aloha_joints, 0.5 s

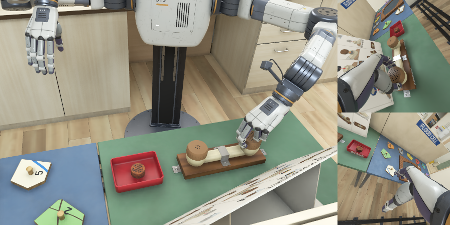R joints 92 74 -61 119 -100 90 -138, 486 -332 224, 0 0 -100, 100 0 0, 96, tips 15 -12 123, 21 106 124, 4 106 125, -13 107 122, -28 104 102. L joints 95 52 -96 85 111 -56 -31, 618 235 77, 0 0 -100, -54 84 1, 50, tips 16 -14 125, 23 -79 125, 5 -79 125, -10 -43 56, -22 -42 51. Torso joints 559. Camera 1240 -24 701, -75 2 -66, -1 100 5
[1.663, 0.914, -1.670, 1.477, 1.938, -0.981, -0.535, 0.52, 0.016, -0.014, 0.125, 0.023, -0.079, 0.125, 0.005, -0.079, 0.125, -0.010, -0.043, 0.056, -0.022, -0.042, 0.051, 1.607, 1.296, -1.071, 2.073, -1.752, 1.565, -2.405, 1.00, 0.015, -0.012, 0.123, 0.021, 0.106, 0.124, 0.004, 0.106, 0.125, -0.013, 0.107, 0.122, -0.028, 0.104, 0.102, 0.559]

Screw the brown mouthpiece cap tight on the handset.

[1.543, 0.638, -1.455, 0.964, 2.143, -1.624, -1.525, 0.36, 0.018, -0.057, 0.110, 0.021, -0.057, 0.121, 0.006, -0.057, 0.118, -0.011, -0.043, 0.055, -0.021, -0.042, 0.051, 1.637, 1.300, -1.099, 2.076, -1.744, 1.563, -2.402, 1.00, 0.015, -0.012, 0.123, 0.021, 0.106, 0.124, 0.004, 0.106, 0.125, -0.013, 0.107, 0.122, -0.028, 0.104, 0.102, 0.557]
